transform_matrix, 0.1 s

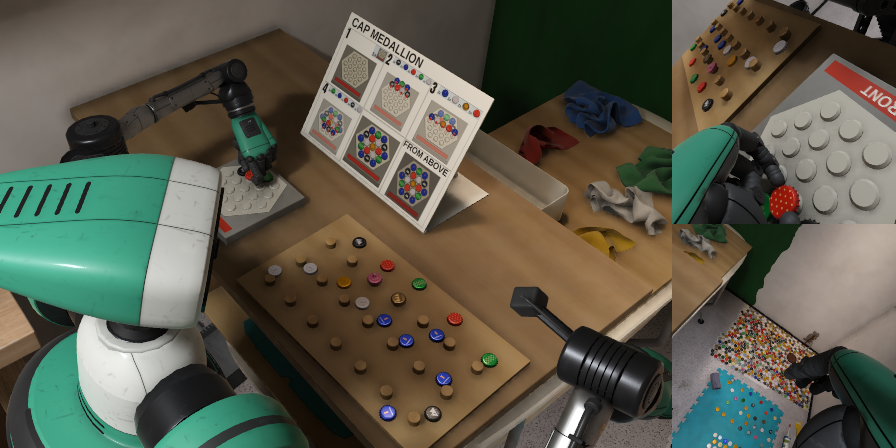R 409 -422 1225, 0 0 -100, 100 0 0, 96, tips 15 -12 123, 21 106 124, 4 106 125, -13 107 122, -28 104 102. L 466 484 892, 1 2 -100, 8 100 2, 13, tips 18 -27 107, 18 -65 109, 6 -45 66, -10 -41 59, -21 -40 54. Base. Camera -70 -586 1914, 41 58 -70, 82 -57 0
right matrix: 0.000 1.000 0.002 0.409 1.000 0.000 0.002 -0.422 0.002 0.002 -1.000 1.225; gripper: 0.096; thumb: 0.015 -0.012 0.123; index: 0.021 0.106 0.124; middle: 0.004 0.106 0.125; ring: -0.013 0.107 0.122; little: -0.028 0.104 0.102
left matrix: -0.996 0.085 0.007 0.466 0.085 0.996 0.018 0.484 -0.006 0.019 -1.000 0.892; gripper: 0.013; thumb: 0.018 -0.027 0.107; index: 0.018 -0.065 0.109; middle: 0.006 -0.045 0.066; ring: -0.010 -0.041 0.059; little: -0.021 -0.040 0.054
base: 0.000 0.000 0.000

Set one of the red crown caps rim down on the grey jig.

left matrix: -0.996 0.084 0.007 0.466 0.084 0.996 0.018 0.484 -0.005 0.019 -1.000 0.888; gripper: 0.000; thumb: 0.017 -0.029 0.105; index: 0.018 -0.061 0.107; middle: 0.006 -0.044 0.067; ring: -0.010 -0.041 0.060
